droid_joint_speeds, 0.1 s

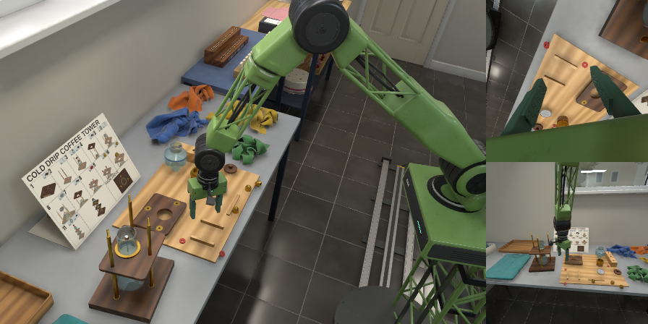R joints -10 50 107 0 23 68, 833 136 198, 0 0 -100, 84 54 0, 74. Torso joints 816. Base. Camera 693 1087 1189, 3 -78 -63, -99 -13 10

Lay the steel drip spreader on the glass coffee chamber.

[0.32, 0.10, 0.25, 0.00, -0.35, -0.32, 0.29, 0.000, 0.000, 0.000, 0.00]
